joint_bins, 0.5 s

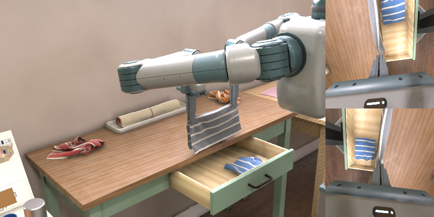R joints 90 33 -102 119 84 -80 -3, 503 -116 1020, 0 0 -100, 100 -1 0, 3. L joints 79 38 -89 120 79 -90 -8, 506 148 1020, 1 0 -100, -100 1 -1, 3. Torso joints 838. Base. Camera -589 1182 1622, 73 -59 -34, -64 -77 -4

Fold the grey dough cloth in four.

121 124 123 98 130 137 103 3 121 121 125 95 127 135 103 2 127 128 128 128
